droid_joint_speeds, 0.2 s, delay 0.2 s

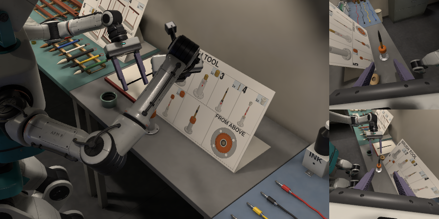R joints 104 61 -72 84 125 -91 139, 493 -243 341, 16 65 -74, 97 -24 0, 70. L joints 58 36 -48 101 92 -76 147, 482 30 137, 6 -71 -71, -100 -8 -1, 70. Torso joints 248. Camera 51 -1197 1075, 32 71 -63, 91 -41 0

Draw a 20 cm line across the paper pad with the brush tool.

done
